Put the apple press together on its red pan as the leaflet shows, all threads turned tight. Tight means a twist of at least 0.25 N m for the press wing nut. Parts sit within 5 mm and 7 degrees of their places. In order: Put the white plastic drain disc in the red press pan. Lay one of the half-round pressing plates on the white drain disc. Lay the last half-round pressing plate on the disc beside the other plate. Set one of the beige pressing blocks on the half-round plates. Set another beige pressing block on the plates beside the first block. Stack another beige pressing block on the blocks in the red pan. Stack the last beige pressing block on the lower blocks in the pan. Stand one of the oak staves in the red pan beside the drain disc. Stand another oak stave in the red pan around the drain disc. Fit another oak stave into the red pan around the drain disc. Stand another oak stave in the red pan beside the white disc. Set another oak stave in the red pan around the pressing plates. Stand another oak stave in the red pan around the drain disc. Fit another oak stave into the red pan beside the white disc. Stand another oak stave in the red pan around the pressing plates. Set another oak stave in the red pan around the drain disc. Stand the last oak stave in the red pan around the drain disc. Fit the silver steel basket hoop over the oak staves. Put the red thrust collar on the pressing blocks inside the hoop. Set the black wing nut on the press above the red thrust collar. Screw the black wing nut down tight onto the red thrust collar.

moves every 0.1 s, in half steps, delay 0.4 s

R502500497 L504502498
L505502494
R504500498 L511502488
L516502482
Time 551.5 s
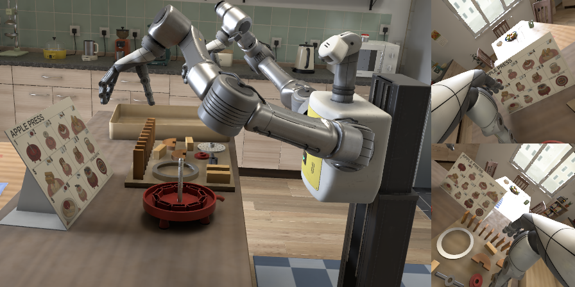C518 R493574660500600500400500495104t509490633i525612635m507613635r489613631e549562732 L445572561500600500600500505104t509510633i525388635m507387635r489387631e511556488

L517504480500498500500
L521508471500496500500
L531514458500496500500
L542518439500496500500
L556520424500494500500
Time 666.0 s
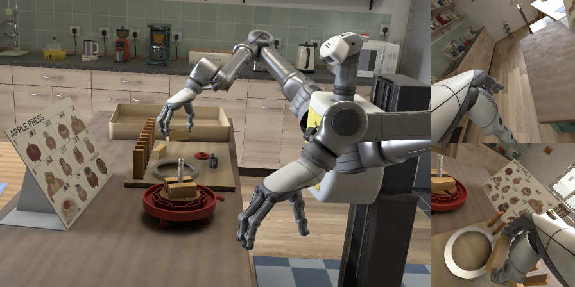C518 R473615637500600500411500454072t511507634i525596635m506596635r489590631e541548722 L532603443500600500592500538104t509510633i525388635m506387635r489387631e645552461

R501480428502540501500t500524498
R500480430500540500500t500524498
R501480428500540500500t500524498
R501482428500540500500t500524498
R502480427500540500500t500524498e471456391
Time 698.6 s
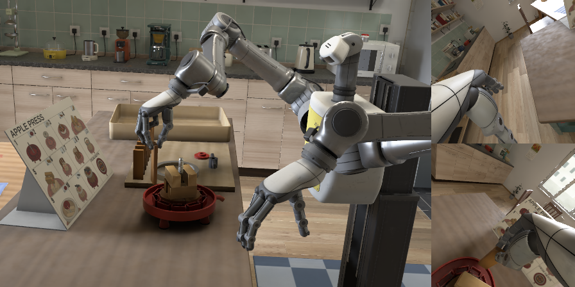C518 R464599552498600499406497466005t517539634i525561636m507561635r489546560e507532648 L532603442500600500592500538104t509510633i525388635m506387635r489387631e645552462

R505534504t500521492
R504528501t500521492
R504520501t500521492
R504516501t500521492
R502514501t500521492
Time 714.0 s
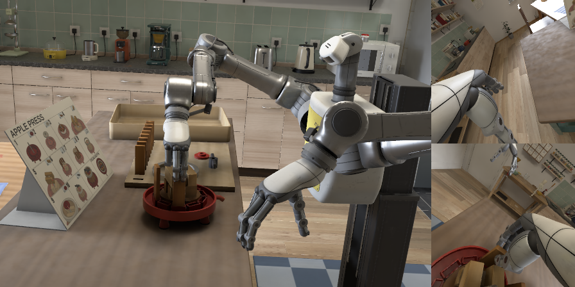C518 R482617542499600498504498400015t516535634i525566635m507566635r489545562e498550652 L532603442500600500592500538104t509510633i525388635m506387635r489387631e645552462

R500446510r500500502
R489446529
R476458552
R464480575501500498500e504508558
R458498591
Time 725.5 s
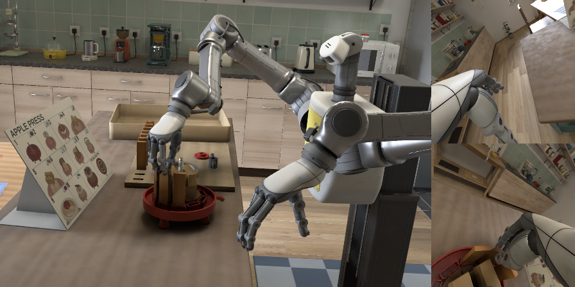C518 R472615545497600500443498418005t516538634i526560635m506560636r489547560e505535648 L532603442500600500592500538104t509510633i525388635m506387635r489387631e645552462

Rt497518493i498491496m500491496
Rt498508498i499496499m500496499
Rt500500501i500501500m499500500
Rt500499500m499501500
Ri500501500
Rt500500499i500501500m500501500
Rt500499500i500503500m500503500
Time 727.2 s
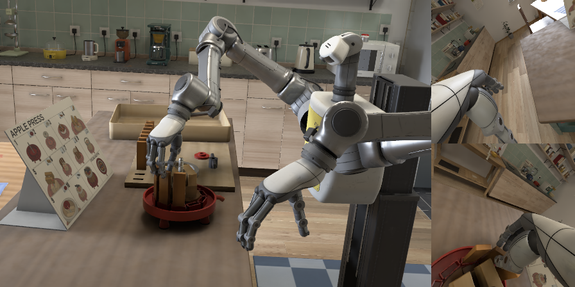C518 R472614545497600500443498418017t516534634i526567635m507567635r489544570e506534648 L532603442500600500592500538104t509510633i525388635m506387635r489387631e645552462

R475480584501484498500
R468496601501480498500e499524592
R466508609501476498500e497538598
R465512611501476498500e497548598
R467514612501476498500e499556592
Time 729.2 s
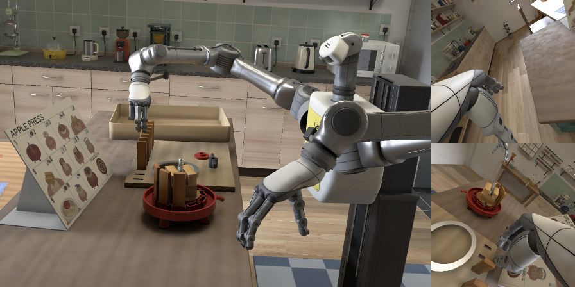C518 R443613633499600499503499400017t516534634i526567635m507567635r489544571e513562704 L532603443500600500592500538104t509510633i525388635m506387635r489387631e646552462

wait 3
R502500497
R504500495
R505498494
hold
R502500497
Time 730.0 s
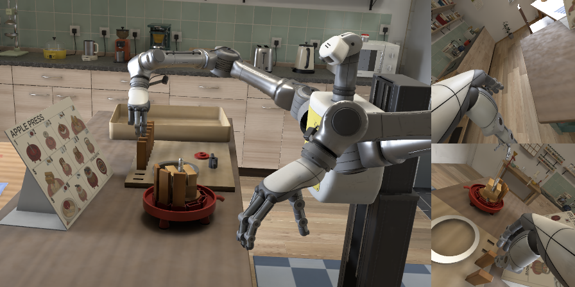C518 R443616634500600500503500400017t516534634i526567635m507567635r489544571e513564705 L532603443500600500592500538104t509510633i525388635m506387635r489387631e646552462

hold
Ri500501500
R503508500t500498500i500502500m500502500
R504518498500502500500i500502500
R502528497
R501536498500502500500e494508495
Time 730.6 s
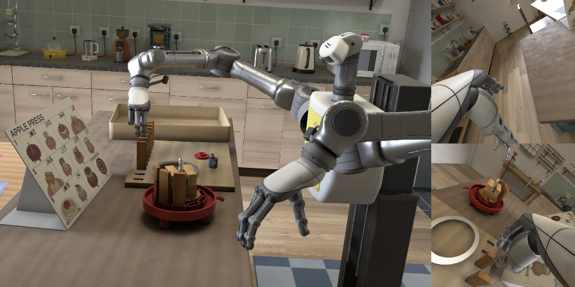C518 R443616633500600500503500400017t516534634i526567635m507567635r489544571e513564705 L532603443500600500592500538104t509510633i525388635m506387635r489387631e646552462

R501536498
R502528497
R504518498
hold
hold
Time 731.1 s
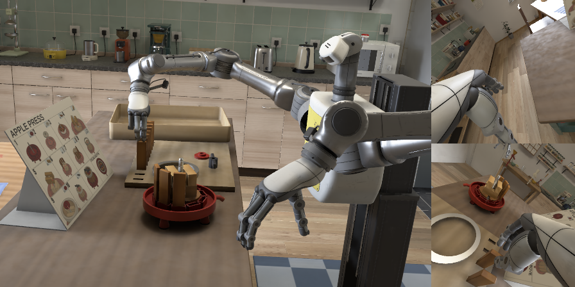C518 R443622633500600500502500400021t515532634i526569635m507569635r489544571e512566705 L532603443500600500592500538104t509510633i525388635m506387635r489387631e646552462

Rt500501500
Rt501504500i500496500m500497500
Rt501505500i500495500m500496500
Rt501505500i500495500m500496500
Rt501504500i500495500m500495500
Rt501504500i500495500m500495500
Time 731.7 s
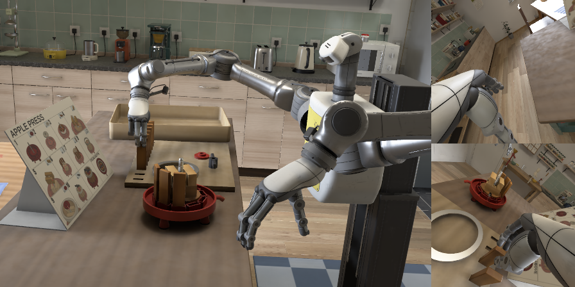C518 R443625633500600500502500400020t516532634i526569635m507569635r489544571e512567705 L532603443500600500592500538104t509510633i525388635m506387635r489387631e646552462

Rt500499500m500495500
Rt500505498i499497499m500499499
Rt502514495i499495497m500496497r500500497
Rt503523492i498492497m499493496
Rt502522492i498490496m499492496r500500497
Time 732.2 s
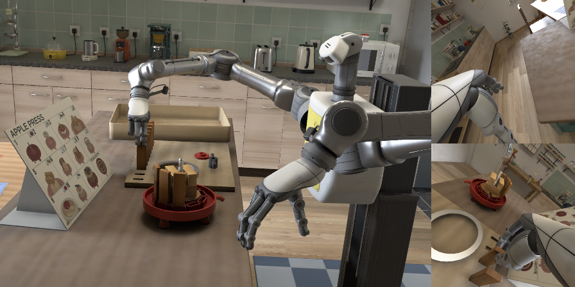C518 R443625633500600500502500400008t516537635i526562636m507562636r489544571e512567705 L532603443500600500592500538104t509510633i525388635m506387635r489387631e646552462

Rt502520492m499491496r500500497
Rt502520493i498489496r500500497
R502492497t502520493r500500497
R502480497t502520493r500501497
R502460497t502520492r500501497
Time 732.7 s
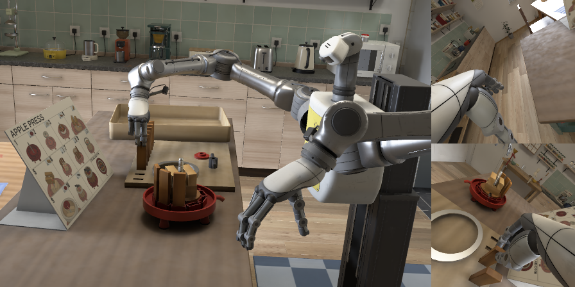C518 R443625633500600500502500400006t517540634i526562635m507562635r489544568e512567705 L532603443500600500592500538104t509510633i525388635m506387635r489387631e646552462

R505444496t501520492r500501497
R512440484500498500500t501520493e498472486
R522444464500494500500t501519493r500501498e495468479
R533450442500490500500t501519493
R543452425500486500500t501520492r499502499
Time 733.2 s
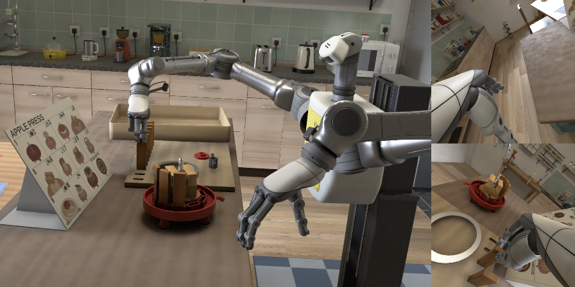C518 R443621633500600500502500400006t517540634i526562636m507562635r489544563e512566705 L532603443500600500592500538104t509510633i525388635m506387635r489387631e646552462

R549454414500482500500t501520492
R552456409500482500500t501520493e481472456
R556454404500482500500t501519493e480470450
R557454403500482500500t501519493e479470445
R557456403498480499500t501519492e477474441
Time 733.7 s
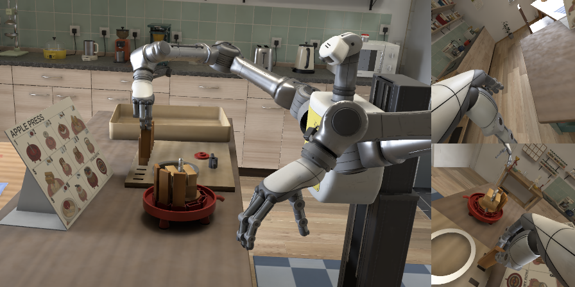C518 R450605621500600500510500401006t517540634i526562636m507562635r489547560e511558700 L532603443500600500592500538104t509510633i525388635m506387635r489387631e646552462

R554456403498480499500t501519492e478474436
R556454404498482499500t501519493e480474433
R556456404498482499500t501519493e481476429
R556456404498480499500t501519493e481476421
R556454404498480499500t501520493e485474419
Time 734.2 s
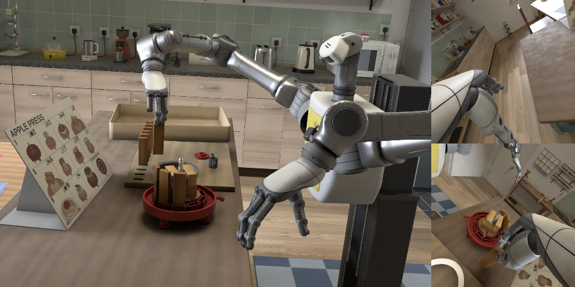C518 R464593596500600500527500404006t517540634i526562636m507562635r488547560e507550686 L532603443500600500592500538104t509510633i525388635m506387635r489387631e645552462

R556456404497482500500t501520493e489476417
R556456404497482500500t501520493e491478414
R552462409500482500500t501519493e494482411
R550468415500484500500t501519492e496484415
R546494425498486499500t501519492e495496426
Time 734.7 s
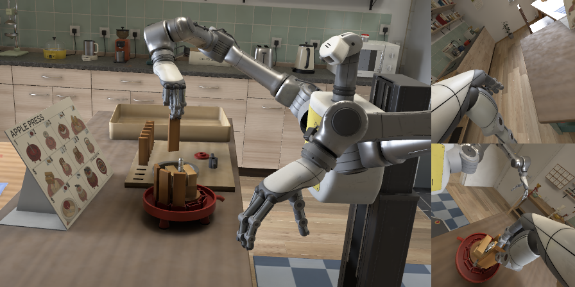C518 R478581572501600499543499410006t517540634i526561636m507562635r488547560e503543667 L532603443500600500592500538104t509510633i525388635m506387635r489387631e645552462

R540524435497486500500t500519492e491510438
R530548450497488500500t500519493e488522456
R521556468498490499500t500519493e487526470
R512552484t500519493
R508544493499498502500t500519493m500492496
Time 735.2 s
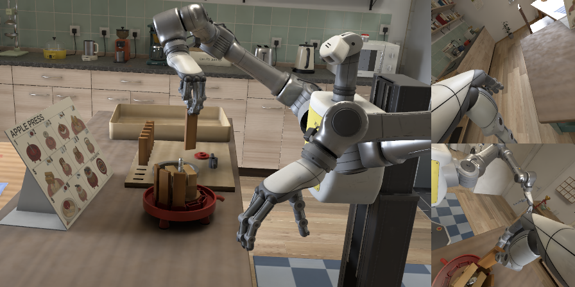C518 R490575550501600499556498417006t517540634i526561635m507562635r488547560e502540648 L532603442500600500592500538104t509510633i525388635m506387635r489387631e645552462

R504536498t500519493
R503530502t500519493
R503536502t500519493
R502548501t500519493e492518501
R503550500t500519493e492518501
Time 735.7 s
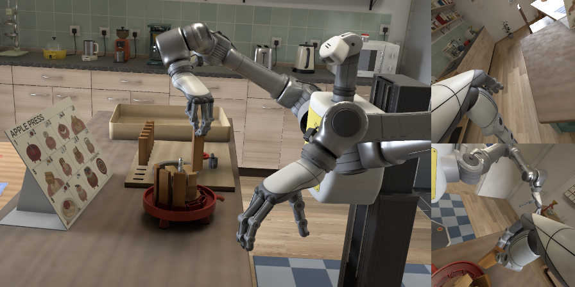C518 R493586543501600499561498421006t517540634i526561635m507562635r488547560e500545644 L532603442500600500592500538104t509510633i525388635m506387635r489387631e645552462

R502540501t500519493e493514500
R503524502t500519493
Rt500519493
Rt500519493
Rt500519493
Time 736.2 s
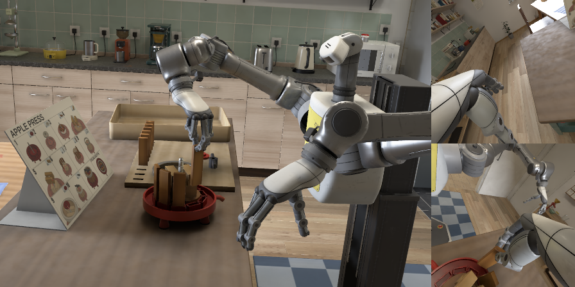C518 R494598543501600498561498421006t517540634i526561635m507562635r488547560e497550646 L532603442500600500592500538104t509510633i525388635m506387635r489387631e645552462

Rt500519493
Rt500519493
Rt500519493
R502502501t500519493
Rt500519493
Rt500519493
Rt500519493
Rt500519493
R503502502t500519493
R501510506t500519493
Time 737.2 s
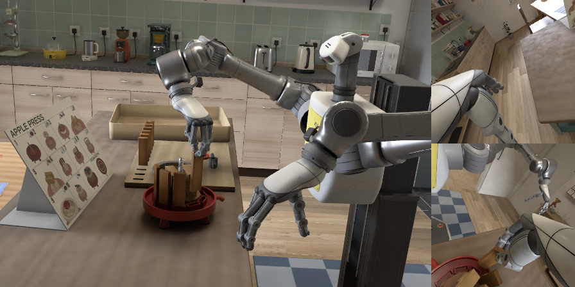C518 R493600543501600498561498421006t517540634i526561635m507562635r488547560e497550646 L532603442500600500592500538104t509510633i525388635m506387635r489387631e645552462

R497520508501500498500t500519493
R496530509t500519493
R497536508t500519493
R498534506t500519493
R501528506t500519493
R503520502t500519493e498504496
R502518501t500519493
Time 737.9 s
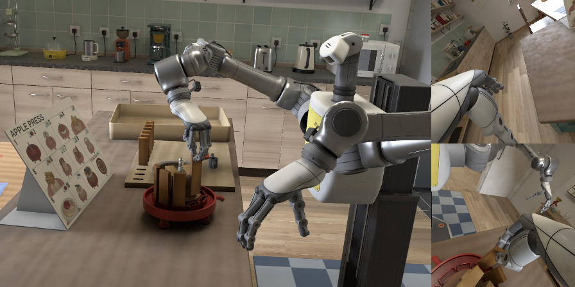C518 R492605545502600499561498421006t517540634i526561635m507562635r488547560e496554647 L532603442500600500592500538104t509510633i525388635m506387635r489387631e645552462

R503516500t500519493
R502516501t500519493
R502518501t500519493
R503522500t500519493
R503524500t500519493
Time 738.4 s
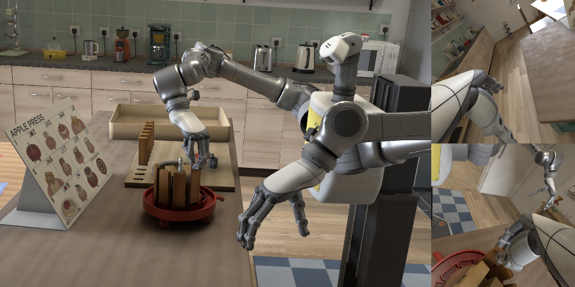C518 R492611545502600499561498421006t517540634i526561635m507562635r488547560e495556648 L532603442500600500592500538104t509510633i525388635m506387635r489387631e646552462

R502520501500500500500t500519493
Rt500519493
Rt500519493
Rt500519493
Rt500519493
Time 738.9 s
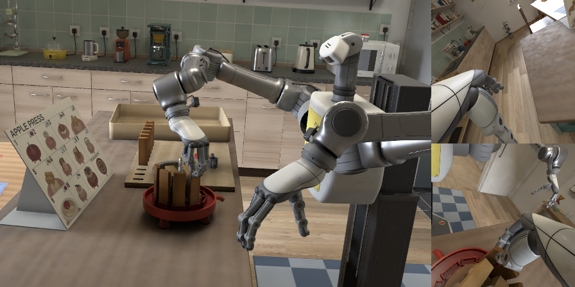C518 R492616545502600499561498421006t517540634i526561635m507562635r488547560e494559648 L532603442500600500592500538104t509510633i525388635m506387635r489387631e645552462

R503502500t500514496i498492497m499494498
Rt500504499i499498499m500498499
Rt500499500i500501500m500501500
hold
Ri500501500m500501500
Rt500500499i500501500m500501500
Rt500497500i500503500m500503500
hold
Ri500503500r500499502
Rr500498505
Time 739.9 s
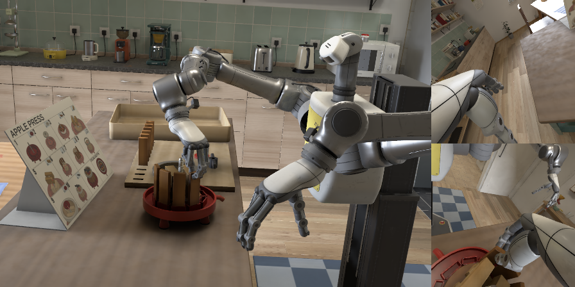C518 R492616545502600499561498421010t516537634i526564636m507564635r488547560e494559648 L532603442500600500592500538104t509510633i525388635m506387635r489387631e645552462

R502498501r500499506
R502488501r501499506
R503476502r501499505e505484496
R501458506r500498504e508474499
R496448512500502500500r500499503
R486450532500506500500
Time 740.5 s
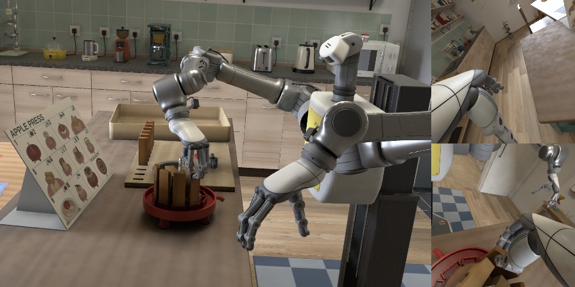C518 R492615545502600499561498421016t516535634i526567636m507566635r489545566e494559648 L532603442500600500592500538104t509510633i525388635m506387635r489387631e646552462

R474462555500510500500
R464480578500514500500e510490570
R458498593502516501500e513494580
R455508598502518501500e515502584
R453510600502518501500e518506583
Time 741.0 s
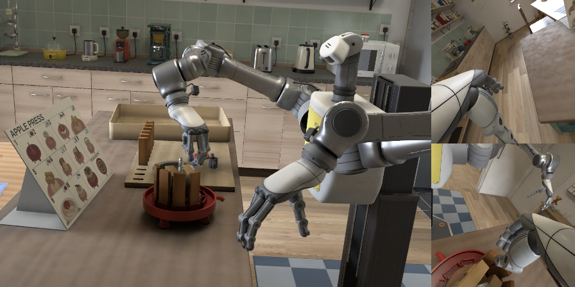C518 R490604550502600499558498419016t516535634i526567636m507566635r489544571e496553654 L532603442500600500592500538104t509510633i525388635m506387635r489387631e645552462

R453510600501518498500e520508577
R452508599503518500500e522508571
R452510599502520501500e523510567
R452508599502520501500e525508563
R453510600502518501500e524510558
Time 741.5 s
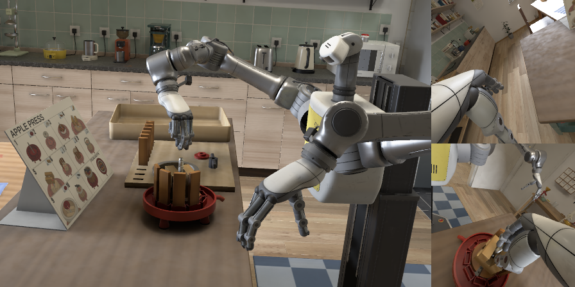C518 R478604574501600498546498411016t516535634i526567636m507566635r489544571e501553676 L532603443500600500592500538104t509510633i525388635m506387635r489387631e646552462

R452508599502518501500e524512552
R452508599502518501500e524510548
R453508597502518501500e523510542
R453510597503518500500e521510535
R453510597503518500500e519512531
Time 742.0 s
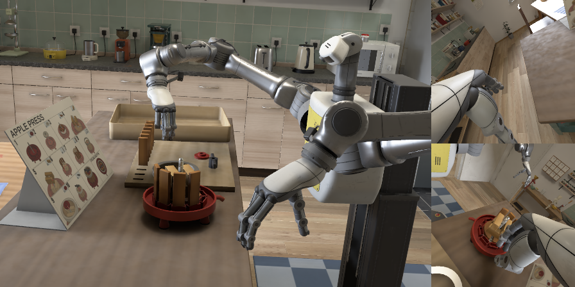C518 R465606600501600499530498405016t516535634i526567636m507566635r489544571e508556694 L532603443500600500592500538104t509510633i525388635m506387635r489387631e646552462

R453508597502518501500e517510527
R457510592502518501500e515510524
R462514581502516501500e508512516
R468518566502512501500e501512508
R477524545
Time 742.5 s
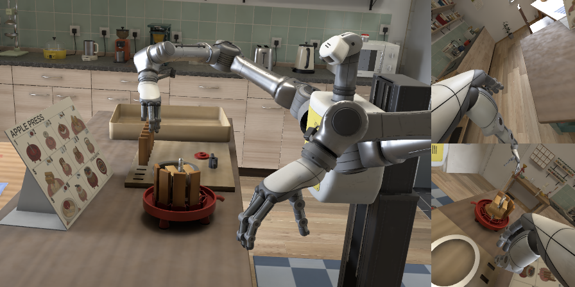C518 R452608626501600499514499401016t516535634i526567636m507566635r489544571e514559705 L532603443500600500592500538104t509510633i525388635m506387635r489387631e646552462

R487528525502502501500
R496526509
R502520501
hold
hold
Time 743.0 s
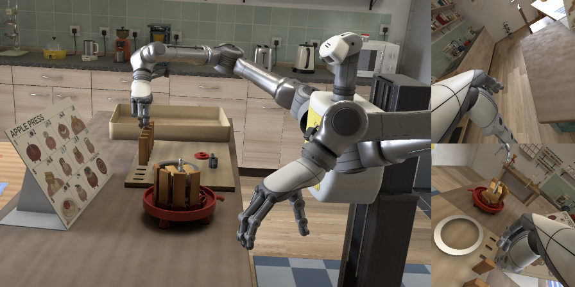C518 R443613644500600499504499400016t516535634i526567636m507566635r489544571e516563708 L532603443500600500592500538104t509510633i525388635m506387635r489387631e646552462

hold
hold
hold
hold
R504500495
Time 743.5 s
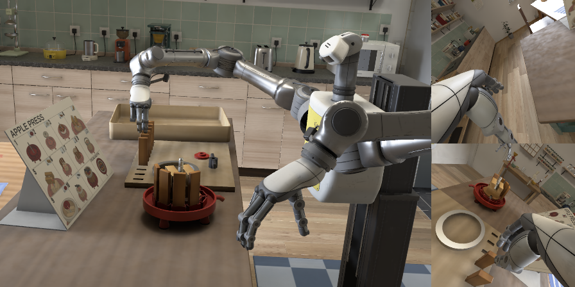C518 R443616645500600499503499400016t516535634i526567636m507566635r489544571e516564709 L532603443500600500592500538104t509510633i525388635m506387635r489387631e646552462

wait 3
R502510497t500498500i500502500m500503500
R502522497503500500500t500497500
R502532497
R504536498t500499500
R503532500
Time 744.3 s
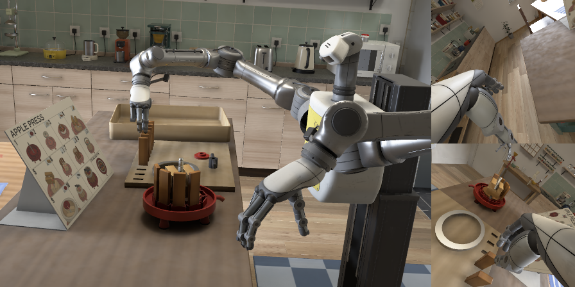C518 R443616644500600499503499400017t516534634i526567636m507567635r489544571e516564709 L532603443500600500592500538104t509510633i525388635m506387635r489387631e646552462

R503524500
hold
R504506498
hold
hold
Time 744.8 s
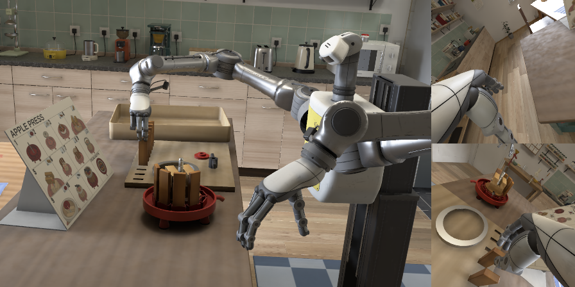C518 R443624644500600501503501400021t515532634i526569636m507569635r489544571e515567709 L532603443500600500592500538104t509510633i525388635m506387635r489387631e646552462

R501500498t500501500i500498500m500499500
Rt501505500i500494500m500496500
hold
Rt501504500i500494499m500495500
Rt501504500i500494499m500495500
Ri500495500m500495500
Rt500499500i499501500m500495500
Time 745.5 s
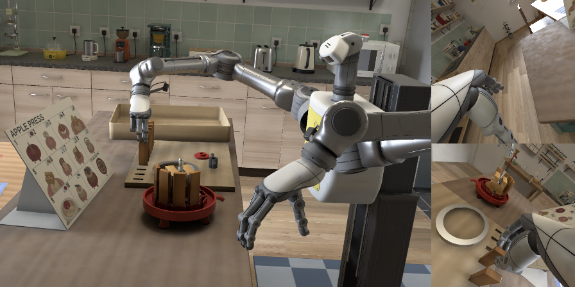C518 R443625644500600501503501400015t516535634i526565636m507567635r489544571e515568709 L532603443500600500592500538104t509510633i525388635m506387635r489387631e646552462

Rt500504499i499498499m499499499
Rt501513496i498494498m499496498r500500498
Rt502521493i498490497m499493496r500500497
Rt502522492i498489496m499491496r500500497
Rt502521492r500500497
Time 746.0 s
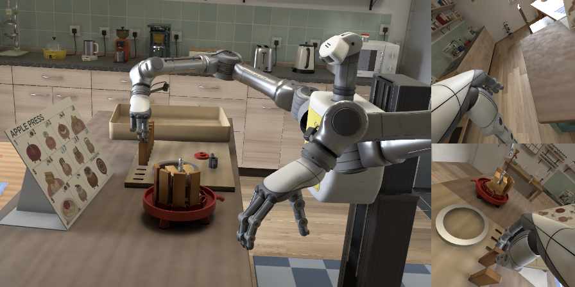C518 R443625644500600501503501400009t516536635i526561636m507561636r489544571e515568709 L532603443500600500592500538104t509510633i525388635m506387635r489387631e646552462

R504498498t502521492i498489495r500500497
R504488498t502521492r500500497e498490493
R502474497t502521493m500491496r500501497e497484490
R502454497t502521492r500501497e498478489
R506440492500496500500t502521492r500501497e498474486
